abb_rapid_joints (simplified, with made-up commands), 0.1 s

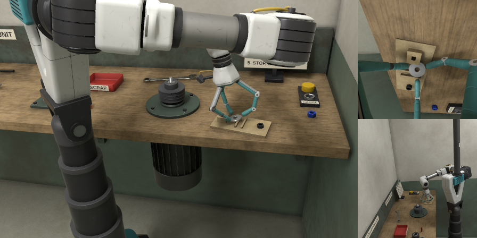R joints 79 32 -98 98 -113 87 -121, 494 -112 2, 12 -21 -97, 98 19 8, 47, tips 0 -30 167, 26 15 168, -26 15 168. Torso joints 413. Base. Camera -168 -813 598, 46 73 -51, 83 -56 -6
MoveAbsJ [79.0,32.2,-97.5,98.1,-113.0,86.8,-121.3], v10, fine, tool0;
g_MoveTo 47.3;
Set_thumb [0.0,-30.4,167.4];
Set_index [26.2,15.1,167.8];
Set_middle [-25.6,14.8,167.7];
Set_torso [413.0];
Set_base [0.0,0.0,0.0];

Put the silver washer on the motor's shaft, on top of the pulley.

MoveAbsJ [78.8,32.4,-97.6,98.3,-113.4,86.3,-121.1], v10, fine, tool0;
g_MoveTo 47.6;
Set_thumb [0.0,-29.8,167.5];
Set_index [26.6,15.1,167.7];
Set_middle [-25.8,15.0,167.8];
Set_base [0.0,0.1,0.0];
